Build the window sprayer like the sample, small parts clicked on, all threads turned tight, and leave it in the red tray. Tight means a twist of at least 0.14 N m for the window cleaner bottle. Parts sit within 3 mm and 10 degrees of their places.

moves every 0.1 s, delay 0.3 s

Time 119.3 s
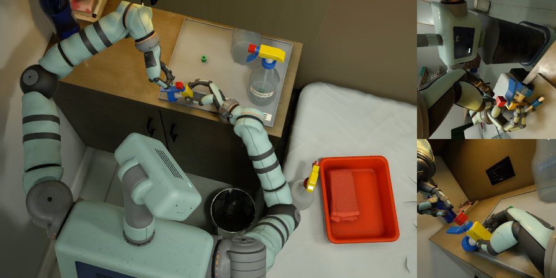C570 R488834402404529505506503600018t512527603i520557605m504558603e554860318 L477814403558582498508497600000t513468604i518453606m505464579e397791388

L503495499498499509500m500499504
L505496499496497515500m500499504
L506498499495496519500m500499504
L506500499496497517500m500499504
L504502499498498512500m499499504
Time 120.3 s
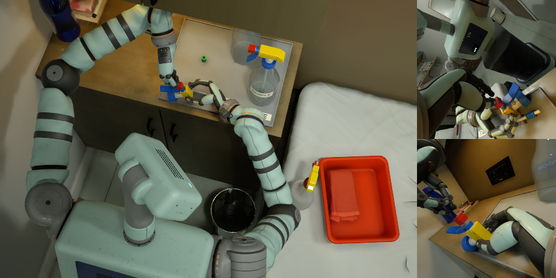C570 R488834402404529505506503600018t512527603i520557605m504558603e554860318 L479815403528596492502507600000t513468604i518454606m504461593e412784388

Lm500498504
Lm500497504
L499499498m500497504
Lm499497504
L499499499m499497504
hold
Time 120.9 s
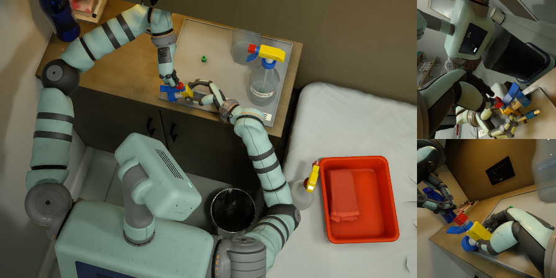C570 R488834402404529505506503600018t512527603i520557605m504558603e554860318 L479815403528596493502507600000t513468604i518454606m504458600e412784388

hold
L501501498502507505500
L503504498504514509500
L505505497505515509500
L505505497504512508500
L502503498501504505500
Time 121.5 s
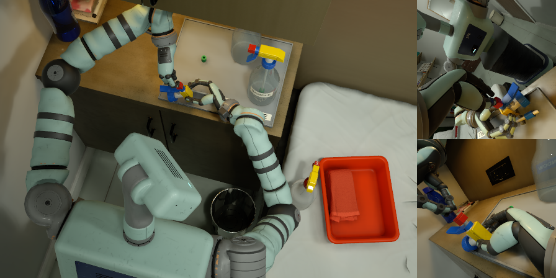C570 R488834402404529505506503600018t512527603i520557605m504558603e554860318 L479815403525596492507506600002t513468604i518454606m503454605e414782388

L500502499499495502500
L499504500497491500500m501498500
L500505500497490500500m501498501
L501507499498493500500m501498501
L502510499499497500500i500500499m501499502
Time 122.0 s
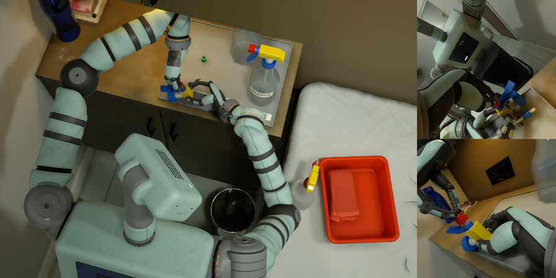C570 R488834401404529505506503600018t512527603i520557605m504558603e554860318 L481817402513599493519504598002t513468604i518454606m503454605e424778385

L503512500t500501501i500498499m500499502
L503514501t500502501m499501502
L503516501t499502502i499499500m498502502
L502515500
L502515501
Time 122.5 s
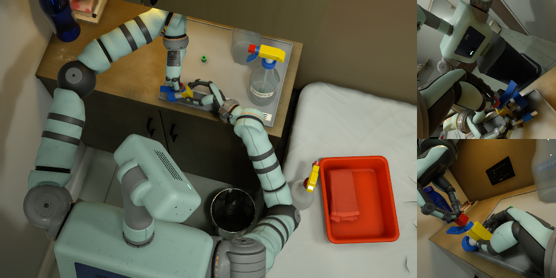C570 R488834401404529505507503600018t512527603i520557605m504558603e554860318 L481818402514599491510508599002t513467604i518453605m504453604e423781386

Lt500500499i501502501m501497502
L501511501t499504499m502494503
L499506501t498506499m502492504
L497499501t497506498i500501499m502491504
L495493500t496504499
